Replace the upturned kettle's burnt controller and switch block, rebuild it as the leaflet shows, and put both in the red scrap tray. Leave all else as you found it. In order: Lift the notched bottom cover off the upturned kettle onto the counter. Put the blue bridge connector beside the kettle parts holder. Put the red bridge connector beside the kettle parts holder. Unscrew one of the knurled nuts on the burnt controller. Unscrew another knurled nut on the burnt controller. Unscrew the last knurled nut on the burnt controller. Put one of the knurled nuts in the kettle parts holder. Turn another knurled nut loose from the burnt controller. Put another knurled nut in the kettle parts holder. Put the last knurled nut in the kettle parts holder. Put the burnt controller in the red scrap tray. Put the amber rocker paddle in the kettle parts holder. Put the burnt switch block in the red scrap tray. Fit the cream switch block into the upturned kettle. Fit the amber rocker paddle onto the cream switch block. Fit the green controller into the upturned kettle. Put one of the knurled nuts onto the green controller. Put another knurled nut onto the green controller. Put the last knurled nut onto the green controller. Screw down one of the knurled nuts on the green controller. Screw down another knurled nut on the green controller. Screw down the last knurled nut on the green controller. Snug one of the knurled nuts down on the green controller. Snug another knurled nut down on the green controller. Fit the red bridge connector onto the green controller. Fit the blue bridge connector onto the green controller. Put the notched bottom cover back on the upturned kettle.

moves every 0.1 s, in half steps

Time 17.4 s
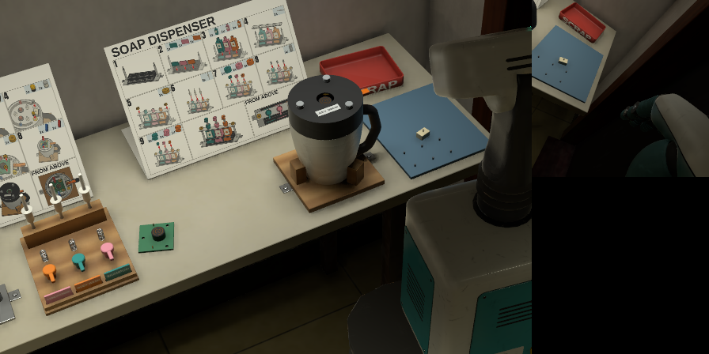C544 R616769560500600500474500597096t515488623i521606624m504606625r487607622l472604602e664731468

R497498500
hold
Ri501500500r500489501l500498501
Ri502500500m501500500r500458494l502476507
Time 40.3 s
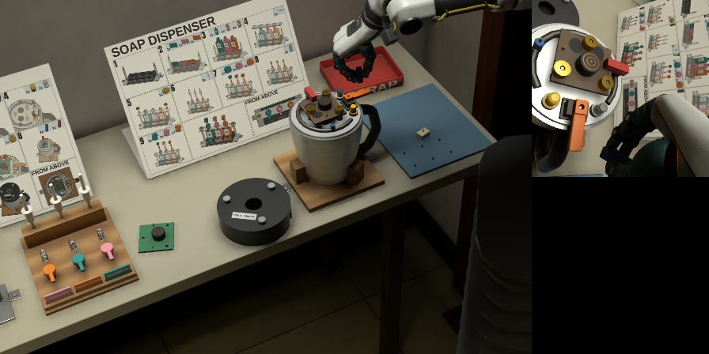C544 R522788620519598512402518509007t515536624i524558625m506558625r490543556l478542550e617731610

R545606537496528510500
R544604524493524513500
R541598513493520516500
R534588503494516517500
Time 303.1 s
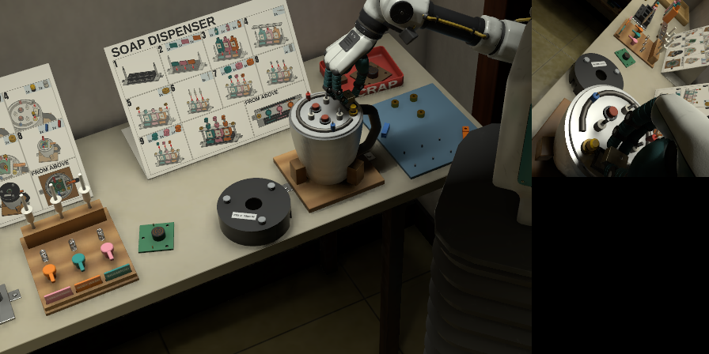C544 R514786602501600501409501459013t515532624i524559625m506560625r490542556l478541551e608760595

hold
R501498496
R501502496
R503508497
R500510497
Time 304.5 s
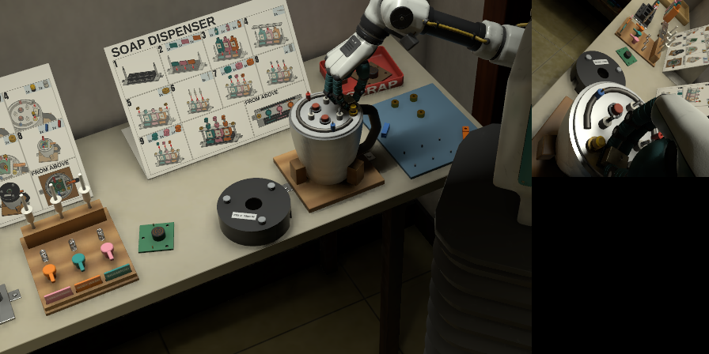C544 R514788602500600501409501459013t515531624i524559625m506559625r490543556l478541551e609761593

R500498497
R500492497
R500486497
R500482497
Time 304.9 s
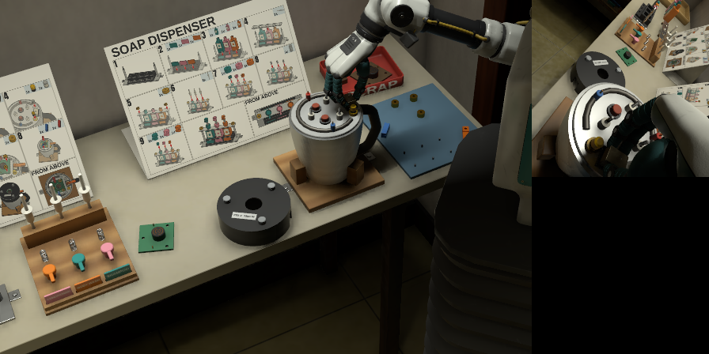C544 R514787602501600501409501459013t516531624i524560625m506559625r490543556l478541551e609761594

R500484497
R500488497
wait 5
R499496496
hold
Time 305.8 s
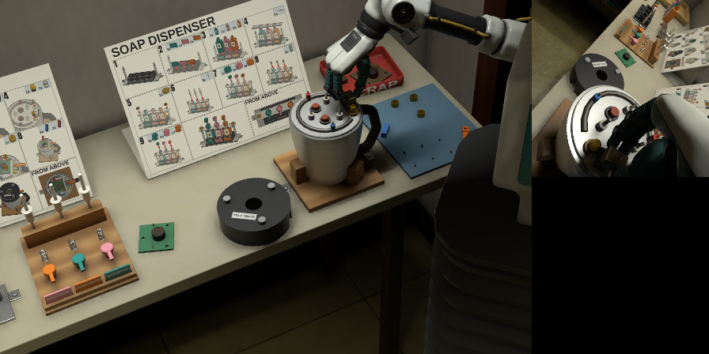C544 R515785602501600501409501459013t516531624i524560625m506559625r490543556l478541551e609760595

hold
R500498497t501516495i499493498m499493497
hold
hold
R499498499
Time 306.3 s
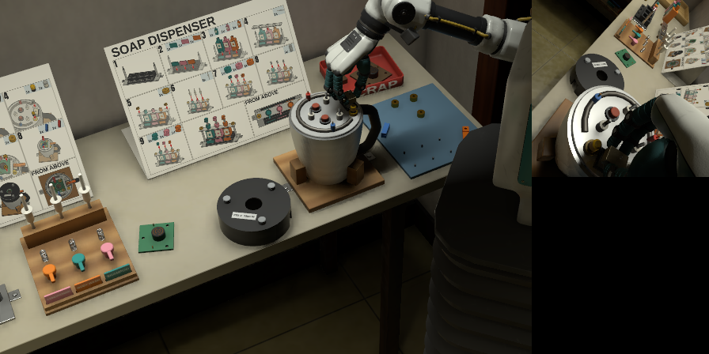C544 R515785602501600501409501459013t515532624i524560625m506560625r490543556l478541551e609760595

R499502501500498500500
R499506501
R500510500
R500510497
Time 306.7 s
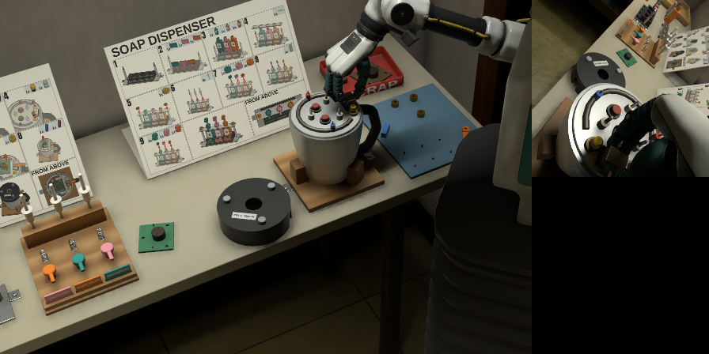C544 R515787602501600501409501458013t515532624i524560625m506560625r490543556l478541551e609760595

R500510497
R499508499
R499506499
R500506497
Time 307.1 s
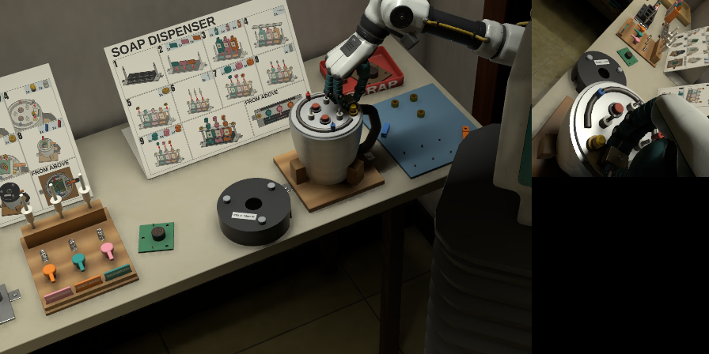C544 R514788602501600501409501458013t515532624i524560625m506559625r490543556l478541551e609761594

hold
hold
hold
R501500499
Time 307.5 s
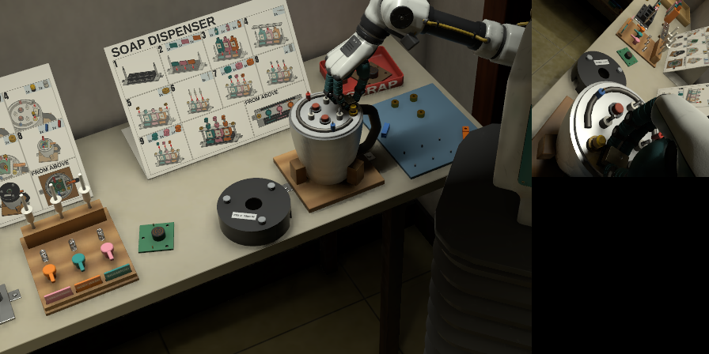C544 R514789602500600501409501458013t515531624i524560625m506559624r490543556l478541551e609761594

R501498499
R500492497
R500486497
R500482497
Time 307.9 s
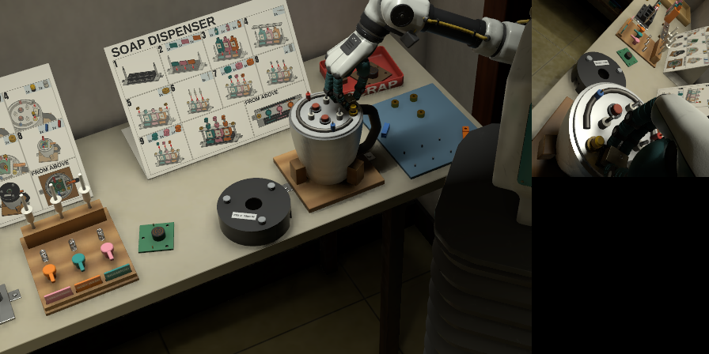C544 R515787602501600501409501458013t515532624i524560625m506560625r490543556l478541551e609760594

R500482497
hold
hold
Rt500516494i499492497
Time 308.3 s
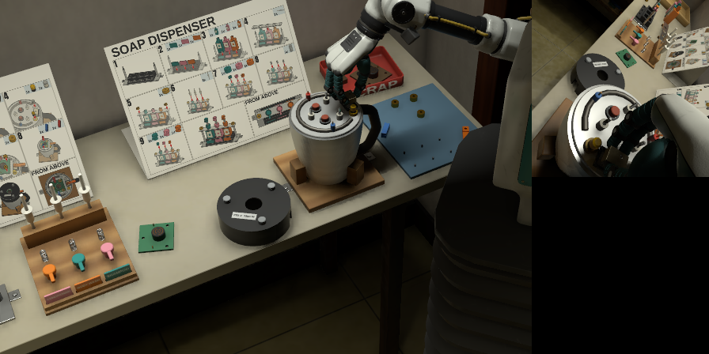C544 R515786602501600501409501458013t515532624i524560625m506560625r490543556l478541551e609759595

hold
R499496499
R499498499
R497502500499500501500
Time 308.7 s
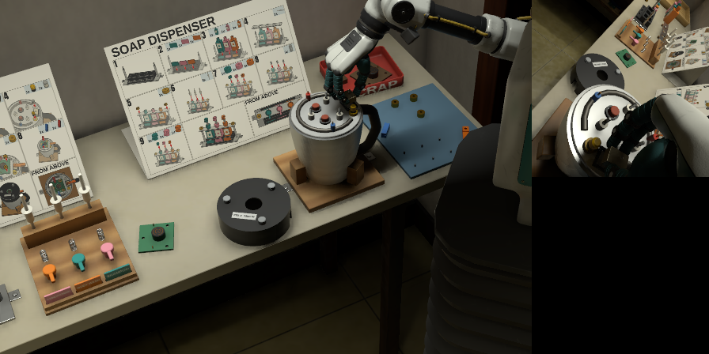C544 R515786602501600501409501458013t514532624i524559625m506560625r490543556l478541551e609759596

R497506500
R497508500
R499508499
Rt502516495
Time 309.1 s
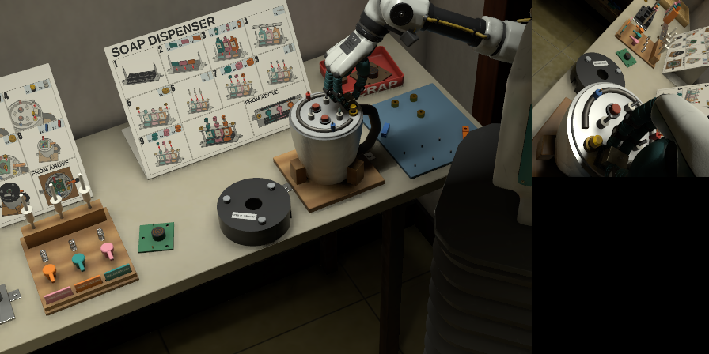C544 R514788602500600500409500458013t514532623i524559625m506560625r490543556l478541551e609760595

R500498497
hold
hold
R499500499
R499502499
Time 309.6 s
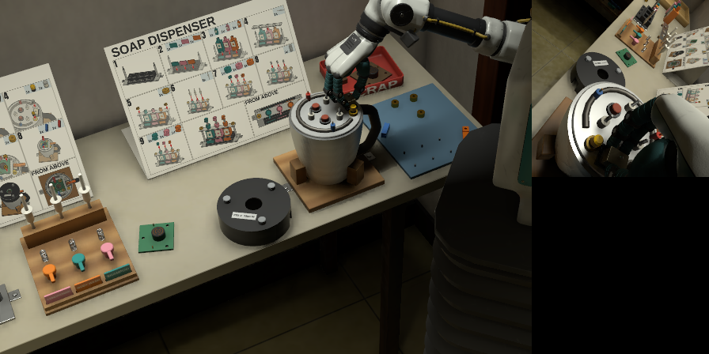C544 R514788602500600500409500458013t514532624i524559625m506560625r490543556l478541551e609760595

R500504497
R500502497
R500504497
hold
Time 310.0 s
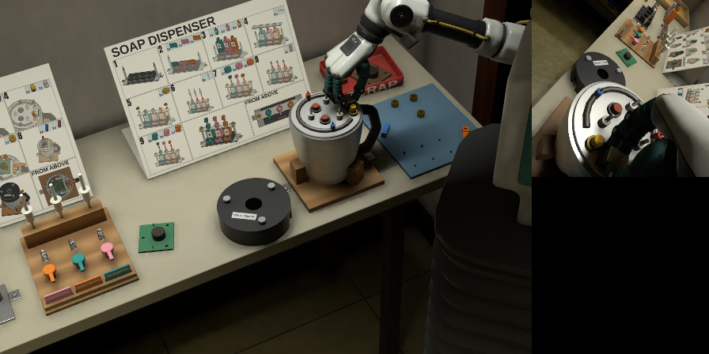C544 R514789602500600500409500458013t514531624i524559625m506559625r490543556l478541551e609760594

R500504497
hold
hold
R501502499t503517495m500494498
R501500499
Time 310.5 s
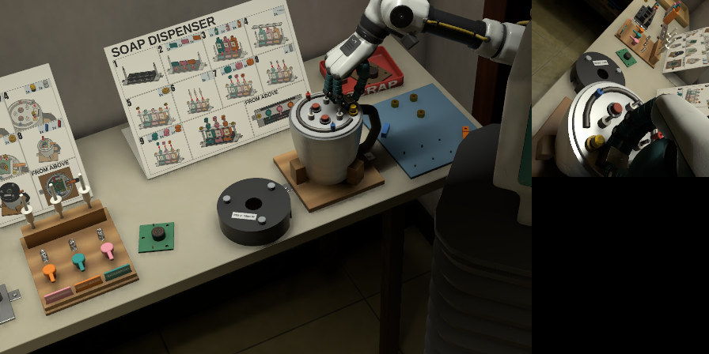C544 R514789602500600501409500458013t515531624i524559625m506559625r490543556l478541551e609761594

hold
hold
R501502496
hold
hold
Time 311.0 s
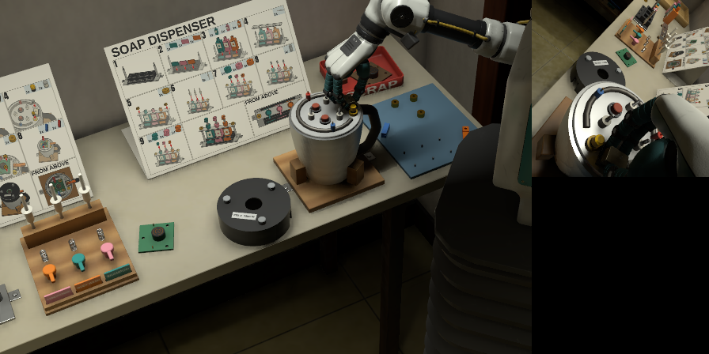C544 R514789602500600501409500458013t515531624i524559625m506559625r490543556l478541551e609760594

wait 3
R500502497
R499502496
hold
hold
Rt501517494i498492497m500495499
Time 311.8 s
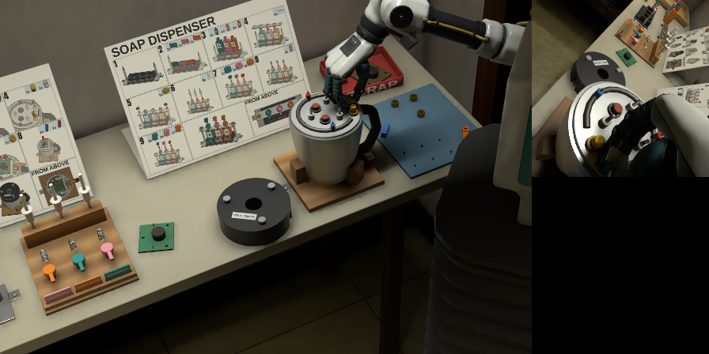C544 R514789602500600501409500458013t516531624i524559625m506559624r490543556l478541551e609761594

hold
hold
R501502499
hold
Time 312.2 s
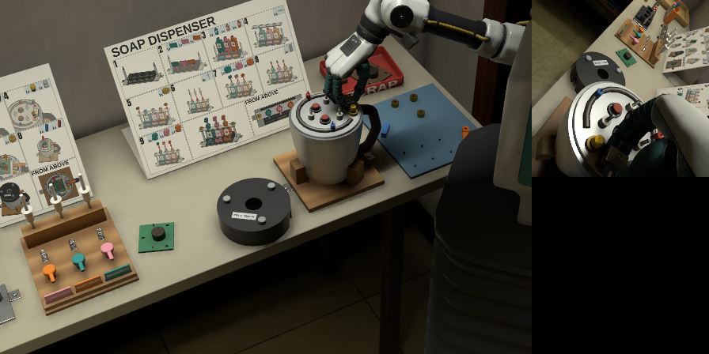C544 R514788602500600501409500458013t515532624i524560625m506559625r490543556l478541551e609761594

R501502499
R503502500
hold
hold
